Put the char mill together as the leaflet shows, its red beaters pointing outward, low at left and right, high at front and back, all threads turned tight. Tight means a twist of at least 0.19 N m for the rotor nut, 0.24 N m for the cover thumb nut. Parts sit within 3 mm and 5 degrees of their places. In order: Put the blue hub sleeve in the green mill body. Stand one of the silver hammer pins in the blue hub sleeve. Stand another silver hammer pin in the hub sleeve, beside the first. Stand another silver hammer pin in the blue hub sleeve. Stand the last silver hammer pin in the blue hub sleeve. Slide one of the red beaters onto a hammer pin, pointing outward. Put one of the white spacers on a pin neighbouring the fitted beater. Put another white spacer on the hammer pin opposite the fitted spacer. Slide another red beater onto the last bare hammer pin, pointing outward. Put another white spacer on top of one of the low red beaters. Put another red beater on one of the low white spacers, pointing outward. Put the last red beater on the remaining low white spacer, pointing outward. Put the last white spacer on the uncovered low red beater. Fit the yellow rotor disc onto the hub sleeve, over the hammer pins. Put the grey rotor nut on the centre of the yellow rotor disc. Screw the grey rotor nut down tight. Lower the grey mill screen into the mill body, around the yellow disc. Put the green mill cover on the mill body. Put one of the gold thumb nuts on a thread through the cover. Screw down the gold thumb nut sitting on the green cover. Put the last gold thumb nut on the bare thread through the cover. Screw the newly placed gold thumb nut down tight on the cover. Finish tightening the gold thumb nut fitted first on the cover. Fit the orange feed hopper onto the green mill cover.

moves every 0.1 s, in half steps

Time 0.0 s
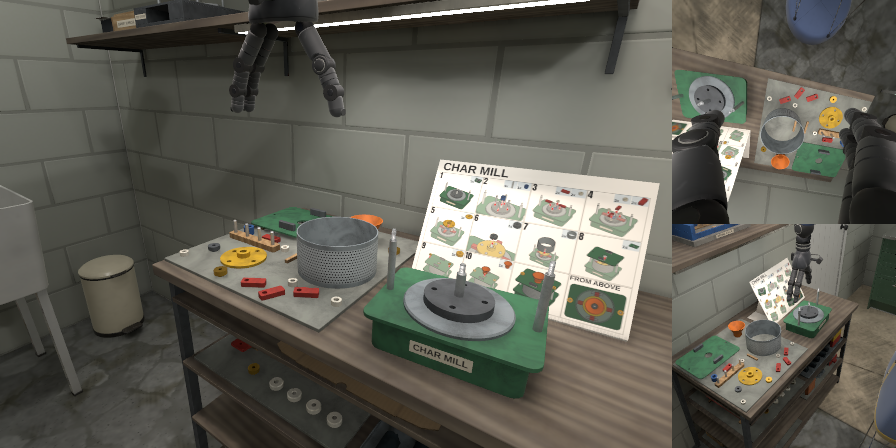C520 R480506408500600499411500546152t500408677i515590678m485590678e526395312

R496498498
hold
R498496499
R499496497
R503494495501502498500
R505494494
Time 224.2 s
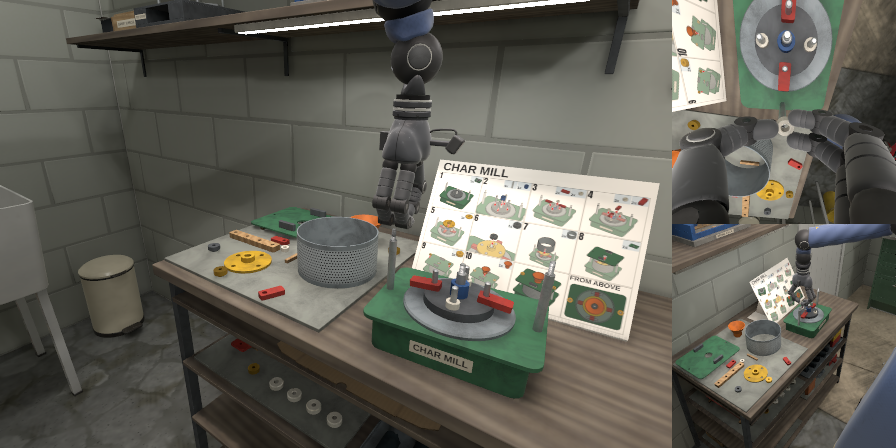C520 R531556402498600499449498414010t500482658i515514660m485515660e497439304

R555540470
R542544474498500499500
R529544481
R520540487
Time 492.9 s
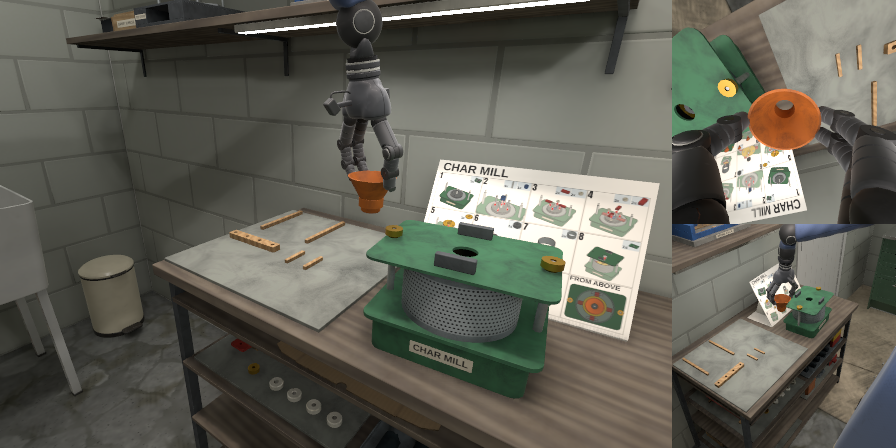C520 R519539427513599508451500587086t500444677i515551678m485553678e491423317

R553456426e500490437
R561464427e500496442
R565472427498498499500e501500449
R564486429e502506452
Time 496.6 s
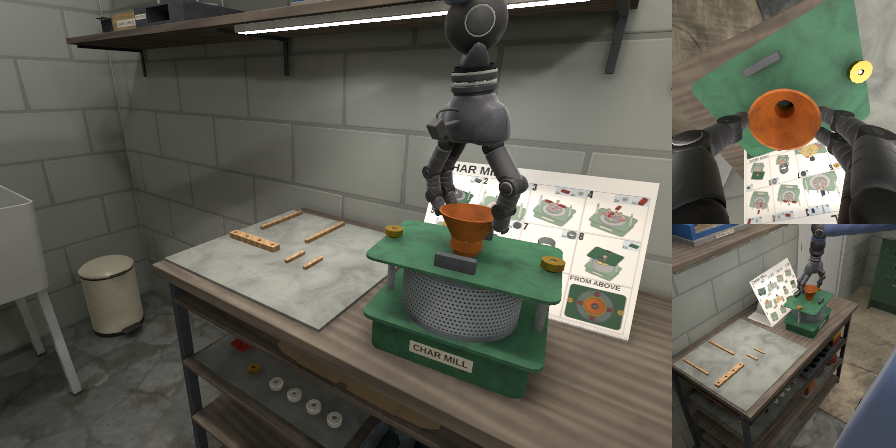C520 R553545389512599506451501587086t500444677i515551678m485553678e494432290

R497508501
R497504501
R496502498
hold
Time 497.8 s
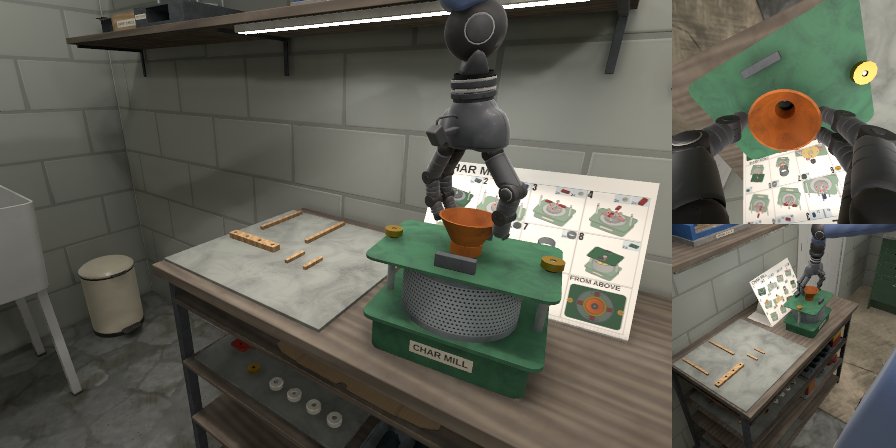C520 R553547389513599506451501587090t500442677i515552679m485555678e494433290

Rt500489500i500514500m500512500
Rt500488500i500516500m500514500
hold
hold
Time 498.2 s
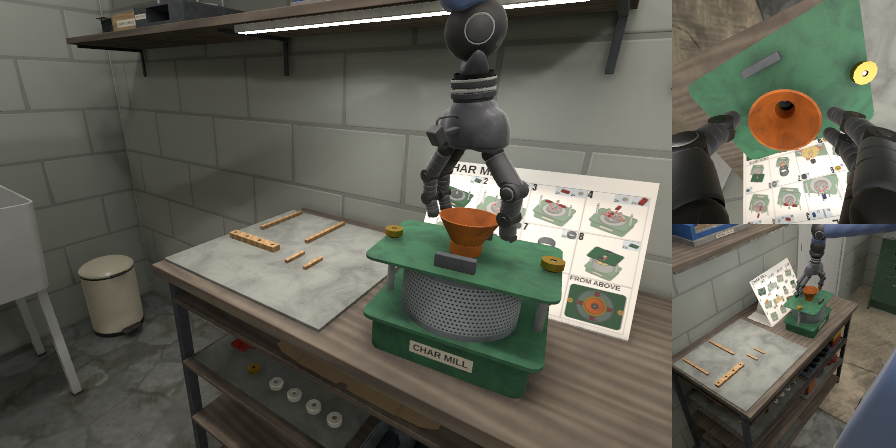C520 R553547389512599506451501587116t500429677i515568679m485569678e494433290

hold
hold
hold
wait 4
R497494501
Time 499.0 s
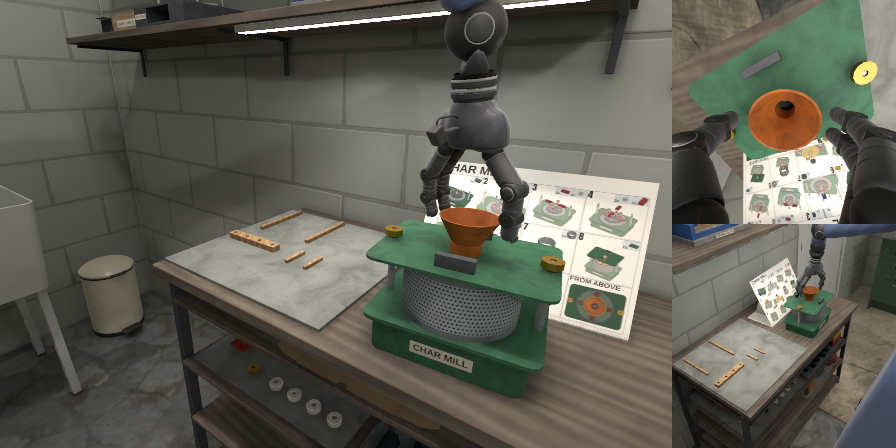C520 R553547389512599506451501587119t500428677i515570679m485570678e494433290

R496490500
R494484499
R491478496
R487474487499500502500
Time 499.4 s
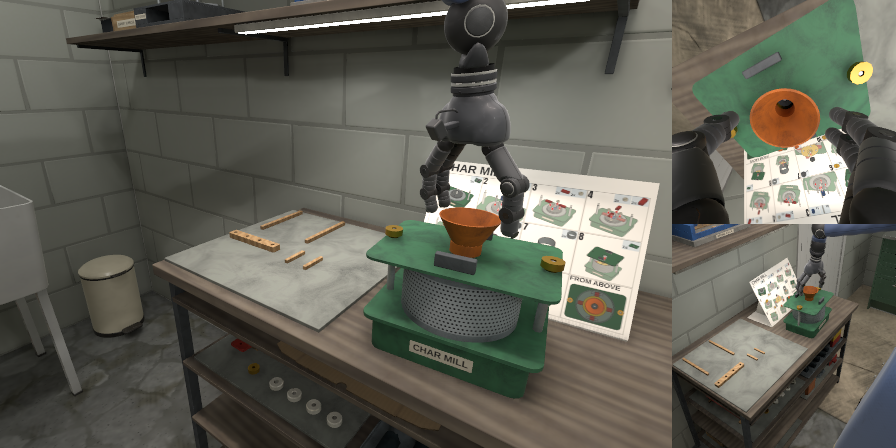C520 R553544389513599506451501587119t500428677i515570679m485570678e494432289

R482474478498500504500
R474472467496500509500
R469468460493500514500e494484495
R467470454492500516500
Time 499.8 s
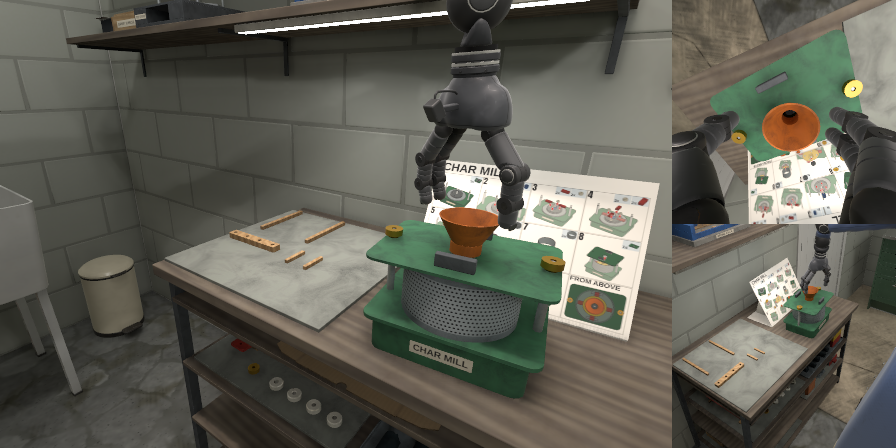C520 R548539382507600504450500587119t500428677i515570679m485570678e492429284

R462474454493500514500
R463482453
R464486455
R470488461
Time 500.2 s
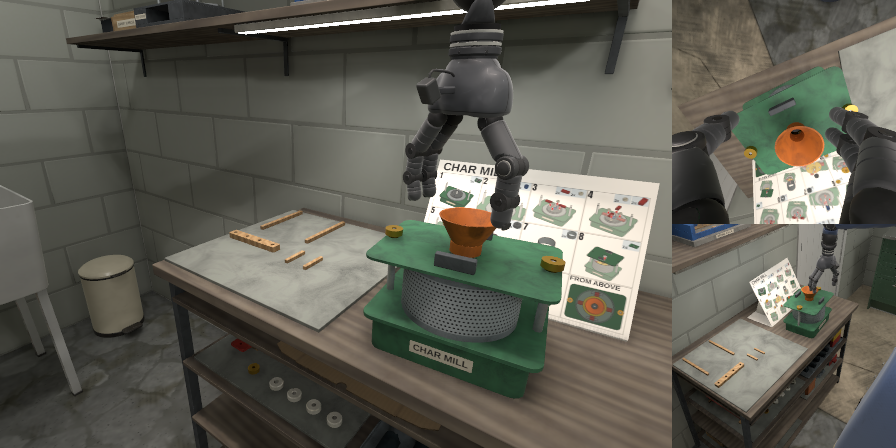C520 R541535372501600501450500587119t500428677i515570679m485570678e490428276

R474492471e495498479
R483496485e497498492
R490496493497500501500e501504498
R493498496e504506502
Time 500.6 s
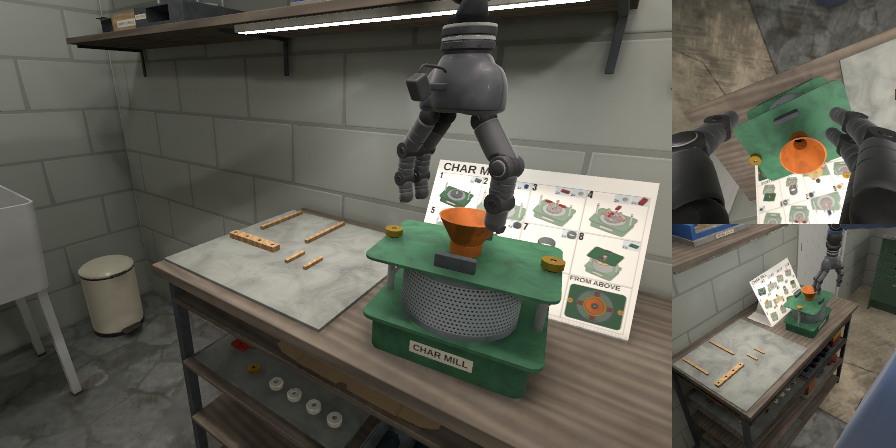C520 R537534367501600500450500587119t500428677i515570679m485570678e489428271

R496498498
hold
hold
R496496500
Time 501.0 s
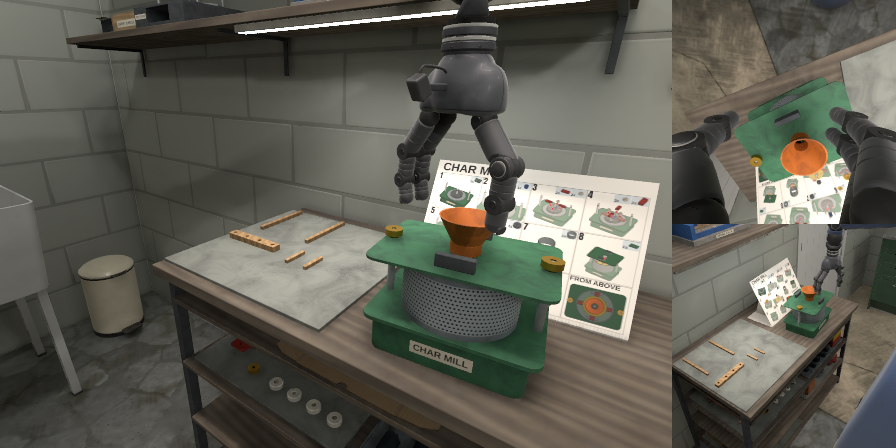C520 R537535367500600500450500587119t500428677i515570679m485570678e489428271

hold
hold
hold
hold
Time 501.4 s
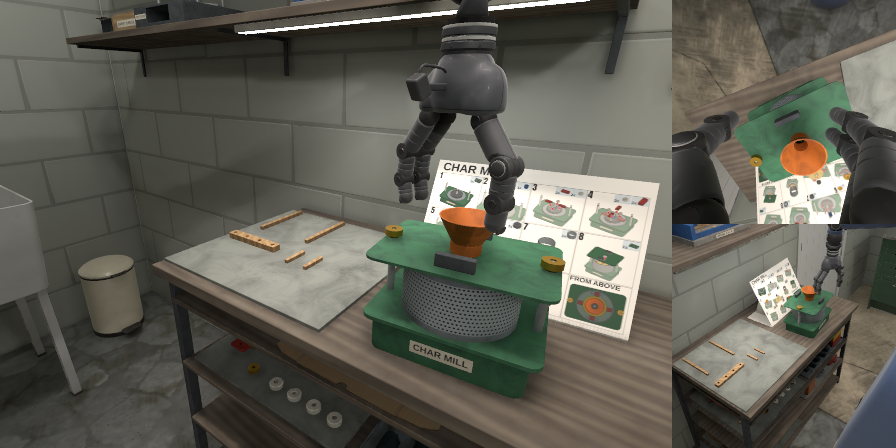C520 R537535367500600500450500587119t500428677i515570679m485570678e489428271

hold
hold
hold
hold
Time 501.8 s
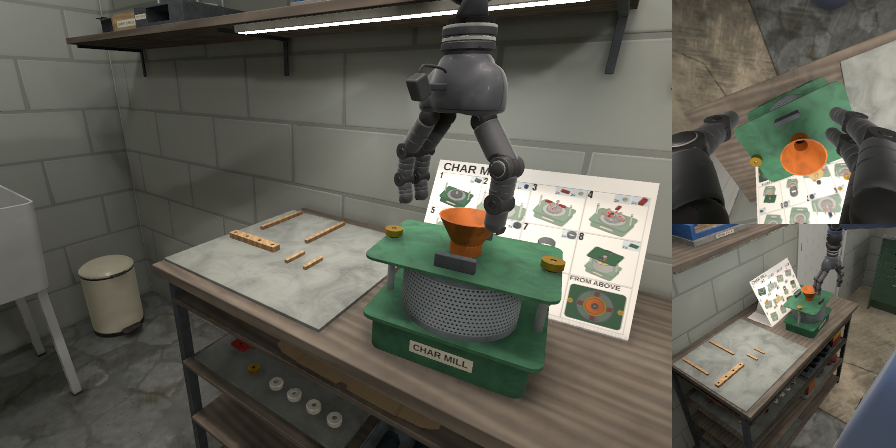C520 R537535367500600500450500587119t500428677i515570679m485570678e489428271

done
